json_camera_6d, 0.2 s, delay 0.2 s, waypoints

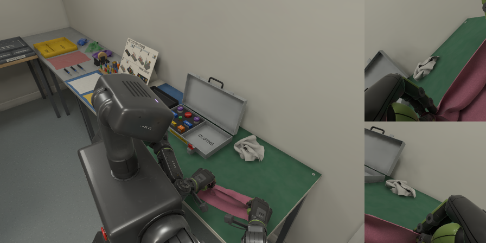R 273 340 967, 1 28 96, 52 -82 23, 0, tips 17 45 124, 27 50 126, 5 38 120, -10 43 56, -22 42 51. L 117 281 1060, 23 48 85, -70 69 -20, 0, tips 17 -42 123, 26 -52 125, 7 -51 124, -10 -43 56, -22 -42 51. Base. Camera 937, -2 -79 -62
{"right": {"position": [0.273, 0.340, 0.967], "rotation": [-0.856, -0.494, 0.154, 0.517, -0.824, 0.231], "gripper": 0.000, "thumb": [0.017, 0.045, 0.124], "index": [0.027, 0.050, 0.126], "middle": [0.005, 0.038, 0.120], "ring": [-0.010, 0.043, 0.056], "little": [-0.022, 0.042, 0.051]}, "left": {"position": [0.117, 0.281, 1.060], "rotation": [0.681, 0.546, -0.488, -0.696, 0.689, -0.201], "gripper": 0.000, "thumb": [0.017, -0.042, 0.123], "index": [0.026, -0.052, 0.125], "middle": [0.007, -0.051, 0.124], "ring": [-0.010, -0.043, 0.056], "little": [-0.022, -0.042, 0.051]}, "base": [0.000, 0.000, 0.000]}

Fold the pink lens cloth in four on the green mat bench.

{"right": {"position": [0.268, 0.362, 0.970], "rotation": [-0.855, -0.496, 0.150, 0.518, -0.825, 0.227], "gripper": 0.000, "thumb": [0.019, 0.074, 0.108], "index": [0.018, 0.033, 0.118], "middle": [0.004, 0.033, 0.117], "ring": [-0.010, 0.041, 0.057], "little": [-0.021, 0.040, 0.053]}, "left": {"position": [0.109, 0.301, 1.060], "rotation": [0.681, 0.547, -0.487, -0.697, 0.688, -0.201], "gripper": 0.000, "thumb": [0.019, -0.068, 0.110], "index": [0.020, -0.038, 0.119], "middle": [0.005, -0.039, 0.117], "ring": [-0.010, -0.042, 0.057], "little": [-0.021, -0.041, 0.052]}, "base": [0.001, 0.000, 0.000]}
